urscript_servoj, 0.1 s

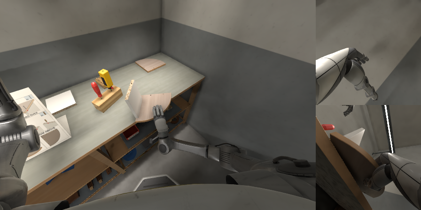R joints 19 25 -67 81 -107 -78 118, 551 -55 29, 100 -4 -4, 4 17 99, 11, tips 17 39 133, 27 66 135, 7 67 134, -11 67 131. L joints 41 42 16 123 15 -86 9, 643 498 471, 69 32 -65, -68 -2 -73, 104, tips 9 10 133, 25 -112 135, 7 -113 135, -11 -113 131. Torso joints 711. Base. Head -7 50. Camera 131 -8 585, 63 -8 -77, -12 -99 0
servoj([0.3278, 0.4377, -1.1627, 1.4200, -1.8697, -1.3538, 2.0517]) # right
rq_move(227) # right
set_thumb([0.017, 0.039, 0.133]) # right
set_index([0.027, 0.066, 0.135]) # right
set_middle([0.007, 0.067, 0.134]) # right
set_ring([-0.011, 0.067, 0.131]) # right
servoj([0.7102, 0.7303, 0.2729, 2.1431, 0.2623, -1.5033, 0.1603]) # left
rq_move(0) # left
set_thumb([0.009, 0.010, 0.133]) # left
set_index([0.025, -0.112, 0.135]) # left
set_middle([0.007, -0.113, 0.135]) # left
set_ring([-0.011, -0.113, 0.131]) # left
set_torso([0.711])
set_base([0.000, 0.000, 0.0000])
set_head([-0.1248, 0.8794])

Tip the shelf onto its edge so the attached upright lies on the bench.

servoj([0.3401, 0.4825, -1.1674, 1.5073, -1.8497, -1.2621, 1.9125]) # right
rq_move(255) # right
set_thumb([0.022, 0.082, 0.107]) # right
set_index([0.021, 0.040, 0.122]) # right
set_middle([0.006, 0.054, 0.128]) # right
set_ring([-0.011, 0.061, 0.129]) # right
set_base([0.000, 0.000, -0.0006])
set_head([-0.1273, 0.8787])
